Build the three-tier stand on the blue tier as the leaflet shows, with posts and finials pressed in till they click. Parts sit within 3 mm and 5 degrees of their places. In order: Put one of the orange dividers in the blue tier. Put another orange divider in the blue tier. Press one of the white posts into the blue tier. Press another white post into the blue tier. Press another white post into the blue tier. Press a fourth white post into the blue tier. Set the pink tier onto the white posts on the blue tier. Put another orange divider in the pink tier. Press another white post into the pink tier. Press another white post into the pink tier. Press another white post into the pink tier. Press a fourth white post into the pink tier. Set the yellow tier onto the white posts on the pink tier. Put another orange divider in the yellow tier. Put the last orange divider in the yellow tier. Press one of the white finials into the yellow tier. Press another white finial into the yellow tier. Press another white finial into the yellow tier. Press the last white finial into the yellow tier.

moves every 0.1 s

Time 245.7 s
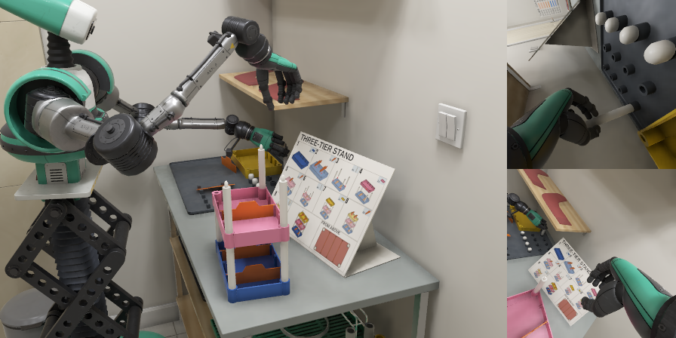C520 R509565537510599511565485574030t515525624i521569625m504569625r488570622l472572609e433569477 L522645692582545534462500592016t515469624i524439625m506437625r490460566l479461560e394607682

Lt500496500i500505500m500504500
Lt500501500i500501500m500504500
Lt500497499i499502499m500501500
Lt501492498i499504499m500501499r500499498l500500499
Lt501490498i499504499r500500497l501500497
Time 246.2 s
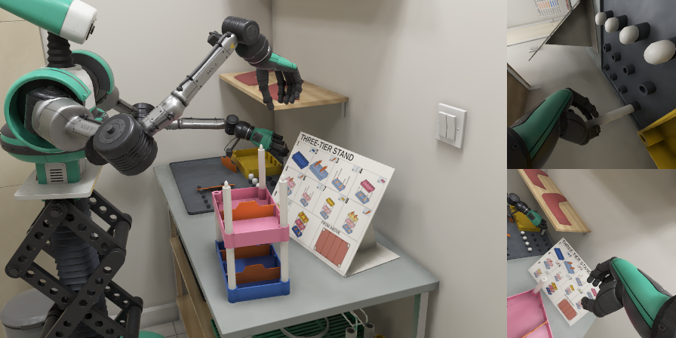C520 R509565537510599511565485574030t515525624i521569625m504569625r488570622l472572609e433569477 L522645692582545534462500592013t515468624i524442626m506439625r490460565l478461559e394607682

Lm500503499
Li499505498r500500497l501499497
Lm500504498r500500497l501500498
Lr500500497l500500498
Lr500500497l500500498
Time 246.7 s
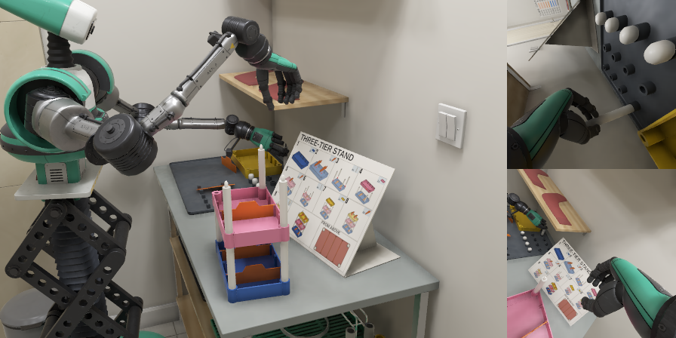C520 R509565537510599511565485574030t515525624i521569625m504569625r488570622l472572609e433569477 L522645692582545534462500592012t515468625i523442625m506439625r490460561l479461555e394607682

L500498500
L500496500
L500492500i500504499m500503499r500499498l500499499
L499487500e497493508
L496482496500501500500e492491512
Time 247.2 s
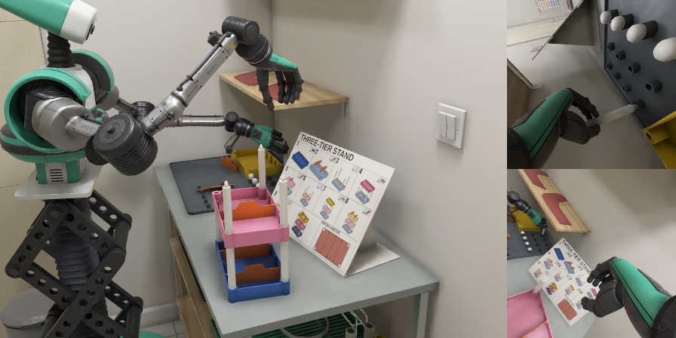C520 R509565537510599511565485574030t515525624i521569625m504569625r488570622l472572609e433569477 L522641692582545534462500592012t515468625i524442626m507439625r490459558l479459553e393606684

L489479489500503500500r499499499l500499499e485491516
L480478479500505500500e477491519
L472477470500506500500e471488522
L467477463500508500500e470485522
L465478460500508500500
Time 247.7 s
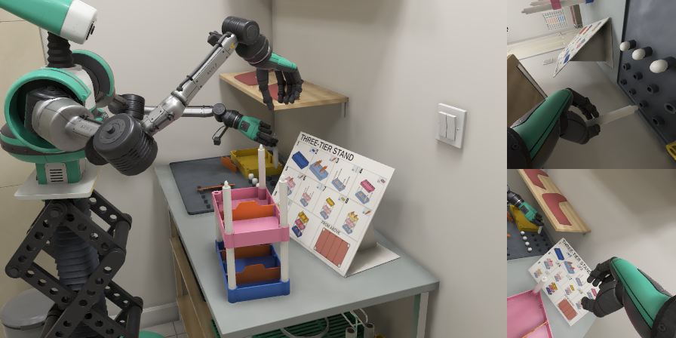C520 R509565537510599511565485574030t515525624i521569625m504569625r488570622l472572609e433569477 L509630677585545526471500596012t515468625i524442626m507439625r490458557l478459552e381600694

L465478459500509500500
L465478459500509500500
L466477460500509500500
L466478460500509500500
L466478460500509500500
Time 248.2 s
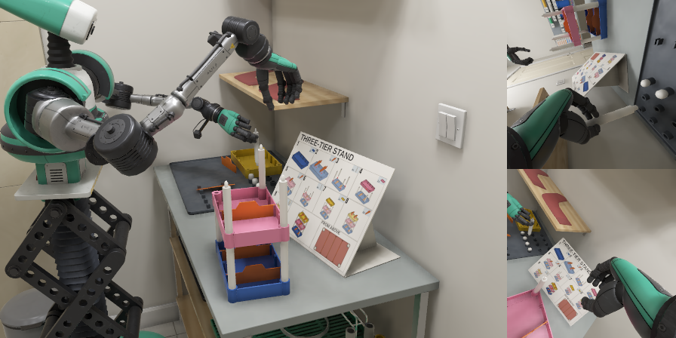C520 R509565537510599511565485574030t515525624i521569625m504569625r488570622l472572609e433569477 L491619656588545513486500599012t515468625i524442626m507439625r490458557l478459552e370589702

L465477460500508501500
L465477460500508501500
L466477460500509500500
L466478460500509500500
L466478460500509500500
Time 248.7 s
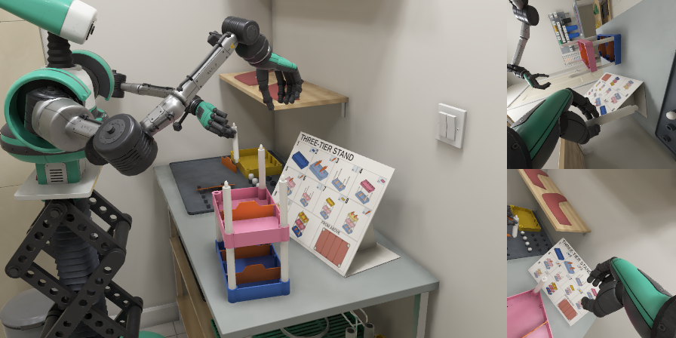C520 R509565537510599511565485574030t515525624i521569625m504569625r488570622l472572609e433569477 L473608635589546500500499600012t515468625i524442626m507439625r490458557l478459552e364579705

L467479459500509500500
L469480458499509500500
L477483455499510500500
L487489451500511501500
L496494447500512501500
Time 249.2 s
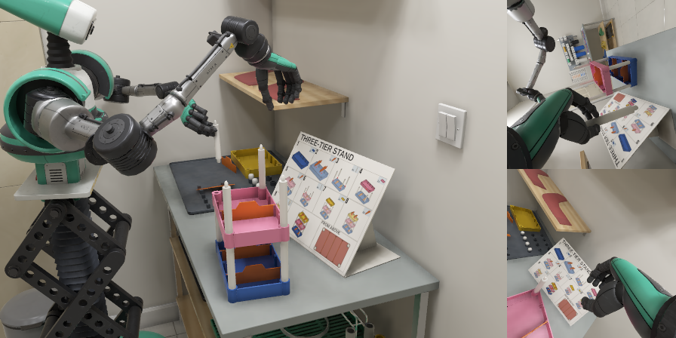C520 R509565537510599511565485574030t515525624i521569625m504569625r488570622l472572609e433569477 L462601611587547485518500598012t515468625i524442626m507439625r490458557l478459552e368584704

L501496445500513501500
L503497444500514500500
L503497443500514500500
L503497443499513501500
L503497443499513501500
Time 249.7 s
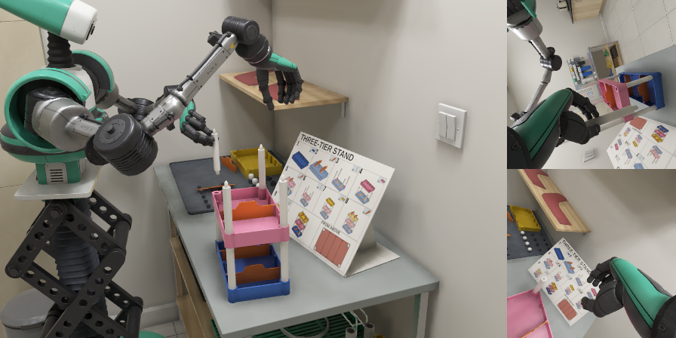C520 R509565537510599511565485574030t515525624i521569625m504569625r488570622l472572609e433569477 L463599581581547465540500592012t515468625i524442626m507439625r490458557l478459552e392603687

L503497445500514500500
L503497446500513500500
L503497454499511501500
L502498467499508501500
L501499482499505500500
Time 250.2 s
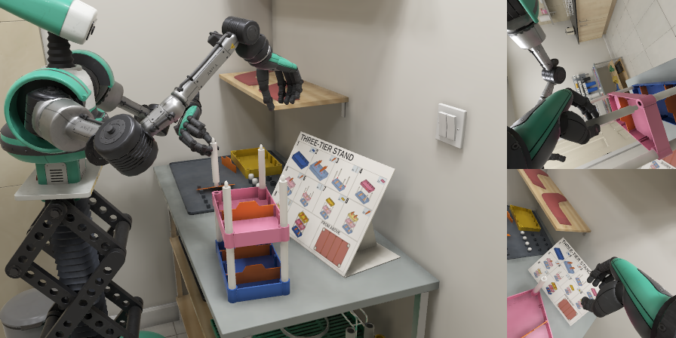C520 R509565537510599511565485574030t515525624i521569625m504569625r488570622l472572609e433569477 L465598558572548450557500582012t515468625i524442626m507439625r490458557l478459552e409605670

hold
hold
L500500501
hold
hold
L500502500
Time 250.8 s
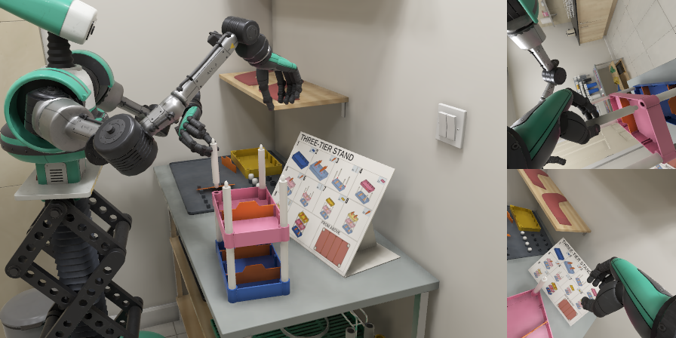C520 R509565537510599511565485574030t515525624i521569625m504569625r488570622l472572609e433569477 L465598557572547449557500582012t515468625i524442626m507439625r490458557l478459552e410605668

L499504500
L499505501
L499506500500500501500
L500506500
L500507500
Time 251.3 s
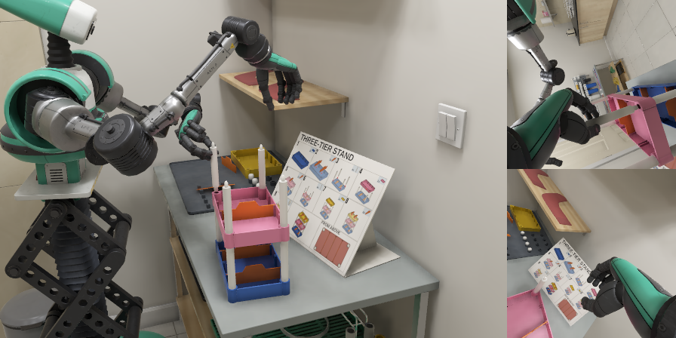C520 R509565537510599511565485574030t515525624i521569625m504569625r488570622l472572609e433569477 L465601557572548449557501582012t515468625i524442626m507439625r490458557l478459552e409606668

L500506500
L500505500
L500503500
hold
Lt502492498i499503499r500499500
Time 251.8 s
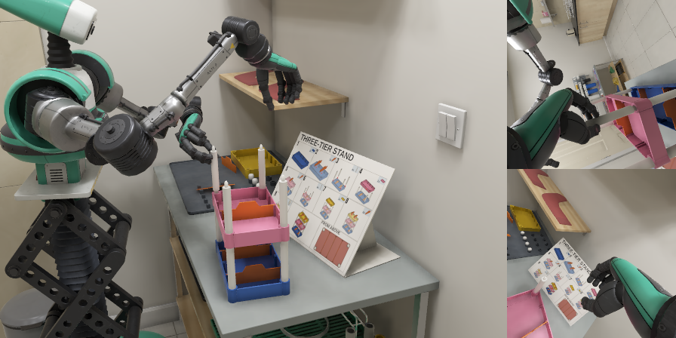C520 R509565537510599511565485574030t515525624i521569625m504569625r488570622l472572609e433569477 L465603557572548449557501582012t515468625i524442626m507439625r490458557l478459552e408607669

hold
hold
L500502500
L500504500
L500505500
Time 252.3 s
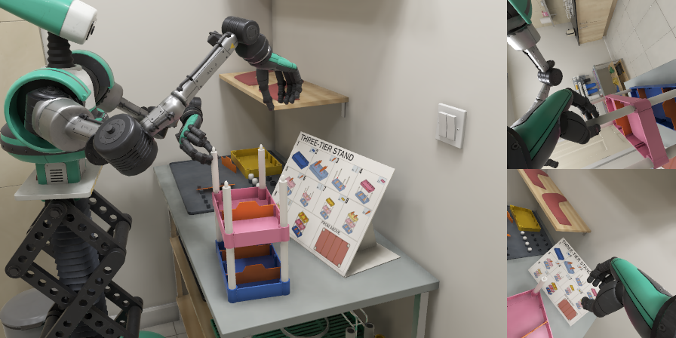C520 R509565537510599511565485574030t515525624i521569625m504569625r488570622l472572609e433569477 L465604557572548449557501582012t516467625i524442626m507439625r490458557l478459552e408607669

L500504500
L500503500
hold
hold
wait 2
Lt501496499i500502500m500502500
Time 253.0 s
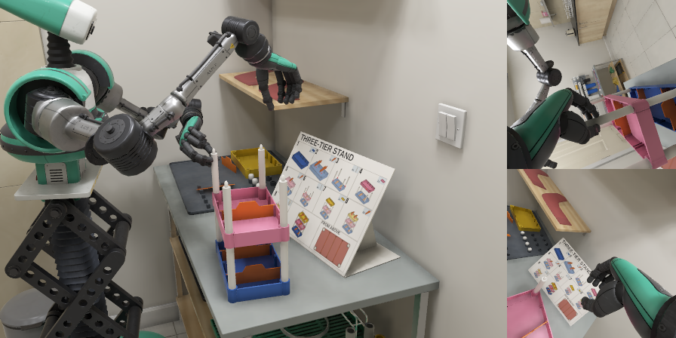C520 R509565537510599511565485574030t515525624i521569625m504569625r488570622l472572609e433569477 L465605557572548449557501582012t515467625i524442626m507439625r490458557l478459552e408608669

L500500500t501500500i500500501m500501500
Lt500501500i500499500m500499500
Lt500502500i500498499m500498499
L500500499502499503500t500502500i500497499m500497500
L500498499504498507500t500503500i500497500m500497500
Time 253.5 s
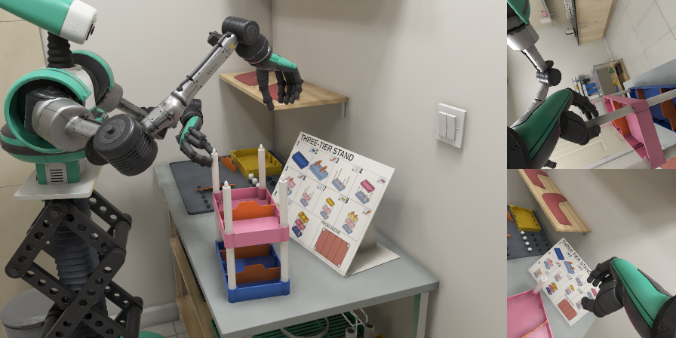C520 R509565537510599511565485574030t515525624i521569625m504569625r488570622l472572609e433569477 L465605557571549450557501582016t515470625i524440625m507437625r490458557l478459552e408608668

L501496499506497512500t500506500i500491500m500493500r500502502l500501502
L502496499507496515500m500495500r500502504
L502496498508495516500r500503504l501502504
L502496498509495517500r500500506l501501503
L501496499509496517500r500500504l500500502
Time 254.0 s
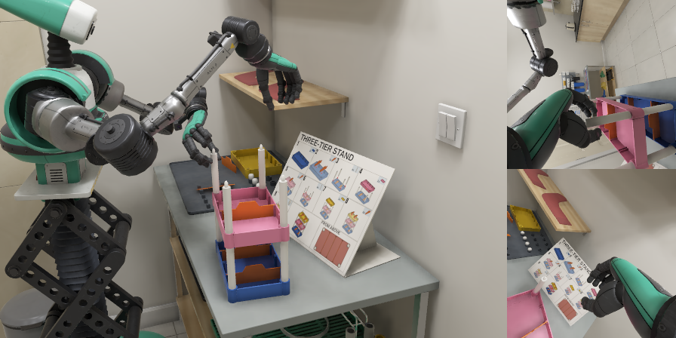C520 R509565537510599511565485574030t515525624i521569625m504569625r488570622l472572609e433569477 L465605557559571463550504587029t515475625i524431625m507431625r490460562l479461556e416602663

L502496499508496517500r500499503l500500502
L502496498508496517500r500500502
L503496498509496517500l500500502
L502497498509496517500
L502498499509495516500l501500501
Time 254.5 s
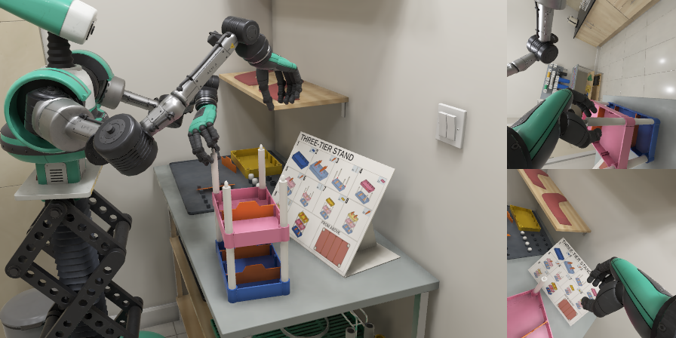C520 R509565537510599511565485574030t515525624i521569625m504569625r488570622l472572609e433569477 L466604557536591478542505591029t515476625i524431625m507431625r490460566l478460559e425594654

L502498499509495516500
L503497498508496516500
L503497498508496517500
L502497498508496516500
L502498499507496513500
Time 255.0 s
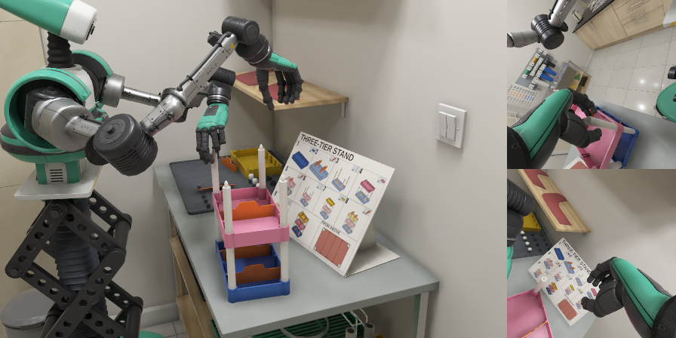C520 R509565537510599511565485574030t515525624i521569625m504569625r488570622l472572609e433569477 L466603557509599495533502594029t515476625i524431625m507431625r490460566l479460559e430587644

L502499499505497510500
hold
L500500500501500502500
hold
hold
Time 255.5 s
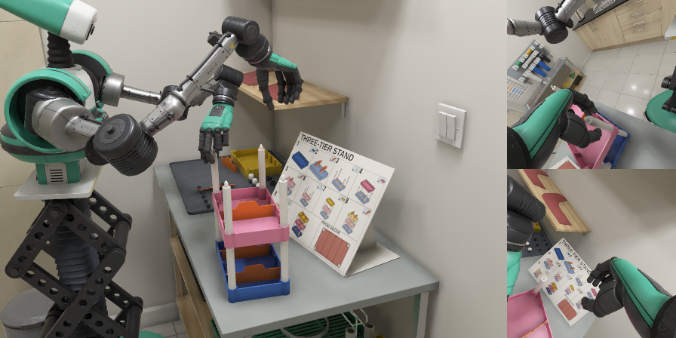C520 R509565537510599511565485574030t515525624i521569625m504569625r488570622l472572609e433569477 L467603557500600499531501595029t515476625i524431625m507431625r490460566l479460559e431585641

hold
L500499500
L501499500501500500500
L502499500
L502499499501499499500
L501499499501499499500
hold
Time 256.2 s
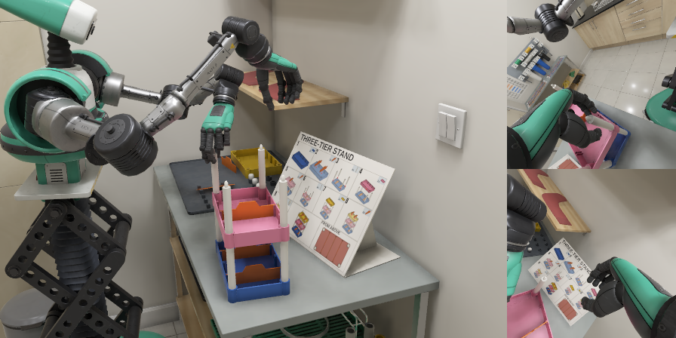C520 R509565537510599511565485574030t515525624i521569625m504569625r488570622l472572609e433569477 L468603557500600501530499595029t515476625i524431625m507431625r490460566l479460559e431584640

hold
Lt500494500i500505500m500505500
hold
Lt500494500i500505500m500505500
Lt500495500i500505500m500505500
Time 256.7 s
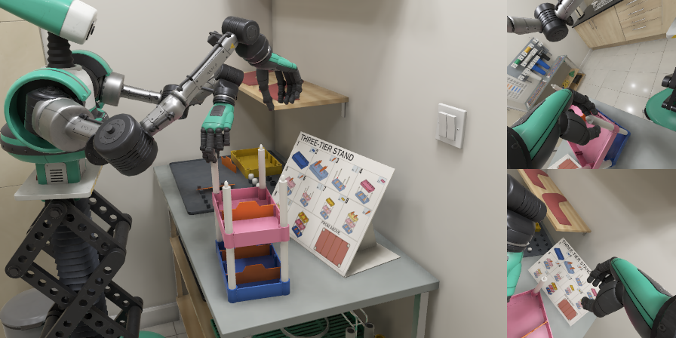C520 R509565537510599511565485574030t515525624i521569625m504569625r488570622l472572609e433569477 L468603557500600501530499595018t515469625i524436625m507436625r490460566l479460559e431584640

Lt500495500i500505500m500505500
Lt500495500i500506500m500505500
Lt500499500i500506500m499500500
Lt500497499i499502499m500501499
Lt501492498i499502499m500503499r500500499
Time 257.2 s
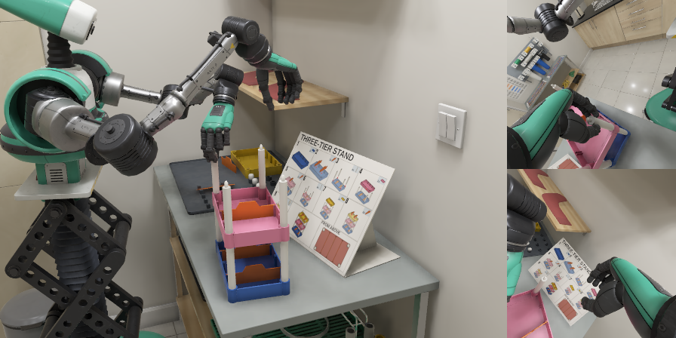C520 R509565537510599511565485574030t515525624i521569625m504569625r488570622l472572609e433569477 L467603557500600501530499595012t515468625i524441626m506439625r490460566l479460559e431584640

Lt501487496i499503498m500505498r500500497l500500498
hold
Li499505498m499506498r500500497l501500497
Lt501490497r500500497
Ll501499498
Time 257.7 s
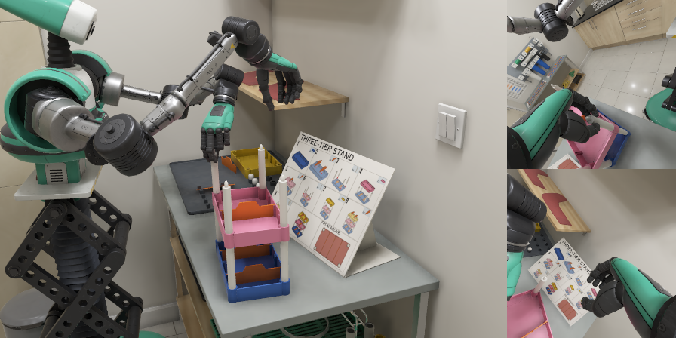C520 R509565537510599511565485574030t515525624i521569625m504569625r488570622l472572609e433569477 L468603557500600501530499595010t515465624i524441625m506440626r490460562l479460556e431584640

Lr500500497l500500498
Lt501487496i498507498m500507497l500500498
L500501500t501486496m500508497r500499497l500500498
L500503500t501485495r500499497l500499498
L500506501l500499498
L499508501t501483494i499508497m500508496r500499498
